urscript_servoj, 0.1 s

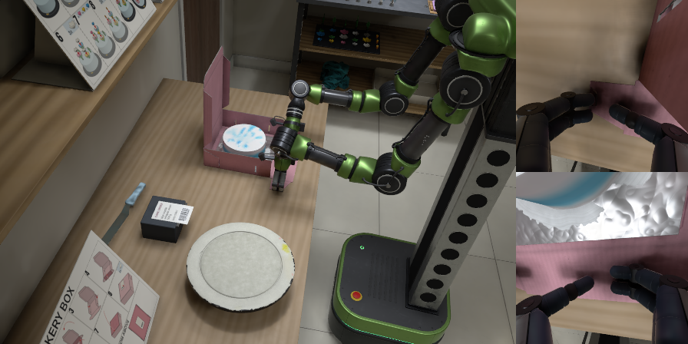R joints -8 12 82 51 -87 98, 532 -41 5, 0 20 -98, 2 -98 -20, 20, tips 0 -19 129, 12 18 131, -12 18 131. L joints -5 10 89 30 -94 101, 527 148 4, 0 16 -99, 4 -99 -16, 18, tips 0 17 128, 12 -18 131, -12 -18 130. Torso joints 638. Base. Camera 360 1401 1221, 14 -72 -68, -97 -24 5
servoj([-0.1444, 0.2092, 1.4376, 0.8880, -1.5222, 1.7026]) # right
rq_move(215) # right
set_thumb([0.000, -0.019, 0.129]) # right
set_index([0.012, 0.018, 0.131]) # right
set_middle([-0.012, 0.018, 0.131]) # right
servoj([-0.0905, 0.1735, 1.5617, 0.5289, -1.6418, 1.7591]) # left
rq_move(218) # left
set_thumb([0.000, 0.017, 0.128]) # left
set_index([0.012, -0.018, 0.131]) # left
set_middle([-0.012, -0.018, 0.130]) # left
set_torso([0.638])
set_base([0.000, 0.000, 0.0000])

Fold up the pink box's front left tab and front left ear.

servoj([-0.1410, 0.2101, 1.4076, 0.9014, -1.5147, 1.6836]) # right
rq_move(204) # right
set_index([0.012, 0.021, 0.135]) # right
set_middle([-0.012, 0.026, 0.135]) # right
servoj([-0.0750, 0.1716, 1.5484, 0.5735, -1.6311, 1.7425]) # left
rq_move(202) # left
set_thumb([0.000, 0.026, 0.133]) # left
set_index([0.012, -0.016, 0.131]) # left
set_torso([0.637])
set_base([0.000, 0.000, -0.0005])
